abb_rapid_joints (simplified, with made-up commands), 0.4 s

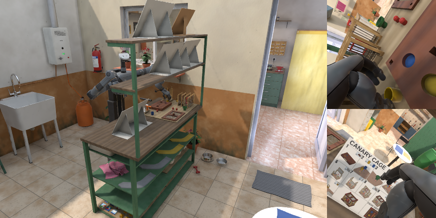R joints -14 71 52 128 84 -97 20, 409 -457 1229, 0 0 -100, 100 0 0, 96, tips 17 -13 122, 29 106 123, 6 107 125, -13 40 67. L joints 70 96 -84 126 -134 63 -120, 478 323 975, -1 34 -94, -100 -5 0, 42, tips 17 -18 124, 26 -76 125, 6 -76 124, -13 -40 67. Torso joints 709. Base. Camera 1816 -1952 1857, -49 80 -36, 85 52 0
T_ROB_R: MoveAbsJ [-13.5,71.3,52.3,127.8,83.7,-96.9,20.1], v10, fine, tool0;
T_ROB_R: g_MoveTo 96.0;
T_ROB_R: Set_thumb [16.8,-13.0,121.8];
T_ROB_R: Set_index [29.1,106.0,123.5];
T_ROB_R: Set_middle [5.6,107.0,124.6];
T_ROB_R: Set_ring [-13.1,39.8,67.0];
T_ROB_L: MoveAbsJ [70.4,96.0,-83.8,126.3,-133.7,63.0,-119.9], v10, fine, tool0;
T_ROB_L: g_MoveTo 42.1;
T_ROB_L: Set_thumb [17.0,-17.5,123.9];
T_ROB_L: Set_index [26.2,-76.0,124.7];
T_ROB_L: Set_middle [5.6,-76.2,124.5];
T_ROB_L: Set_ring [-13.1,-40.0,66.9];
Set_torso [709.4];
Set_base [0.0,0.0,0.0];

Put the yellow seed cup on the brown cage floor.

T_ROB_R: MoveAbsJ [-13.1,71.4,49.5,130.0,83.8,-94.8,20.7], v60, fine, tool0;
T_ROB_R: g_MoveTo 81.7;
T_ROB_R: Set_thumb [16.8,-1.6,124.0];
T_ROB_R: Set_index [28.0,94.3,124.7];
T_ROB_R: Set_middle [5.6,94.9,124.6];
T_ROB_R: Set_ring [-12.9,39.8,66.9];
T_ROB_L: MoveAbsJ [69.5,95.3,-86.0,125.4,-136.0,61.0,-117.7], v50, fine, tool0;
T_ROB_L: g_MoveTo 33.9;
T_ROB_L: Set_thumb [17.0,-24.5,123.9];
T_ROB_L: Set_index [25.7,-70.5,124.7];
T_ROB_L: Set_middle [5.6,-70.7,124.5];
T_ROB_L: Set_ring [-13.1,-40.8,67.1];
